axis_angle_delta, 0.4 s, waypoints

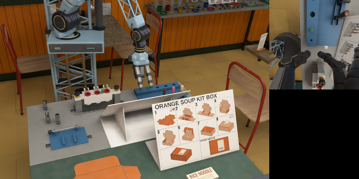R 398 433 928, 1 0 -100, 97 25 1, 22, tips 0 -23 176, 30 124 157, 0 21 178, -30 125 157. Base. Camera 1815 248 1786, -83 10 -55, 9 100 3

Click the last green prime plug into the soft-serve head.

position: -3.3 6.6 -3.5; rotation: 0.51 0.78 0.37 1.0; gripper: 2.2; thumb: 0.0 0.0 0.0; middle: 0.0 0.0 0.0; ring: 0.0 0.0 0.0
base: 0.0 0.0 0.0
